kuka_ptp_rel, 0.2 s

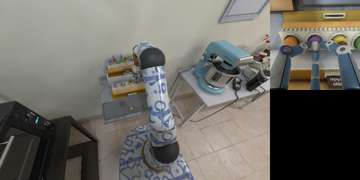R joints 0 40 -7 81 5 60 -67, 597 -41 118, -1 0 -100, 50 86 -1, 18, tips 0 -18 147, 18 10 147, -10 7 144. Torso joints 524. Base. Head -14 51. Camera 14 132 723, 61 -16 -78, -25 -97 0

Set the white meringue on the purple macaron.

PTP_REL {A1 0.00, A2 0.12, A3 0.01, A4 0.03, A5 0.01, A6 -0.15, A7 0.01}
GRIP(20.2)
SET_thumb({thumb_x 0.0, thumb_y -2.1, thumb_z 1.0})
SET_index({index_x 2.2, index_y 3.1, index_z 1.1})
SET_middle({middle_x -1.8, middle_y 1.2, middle_z 0.8})
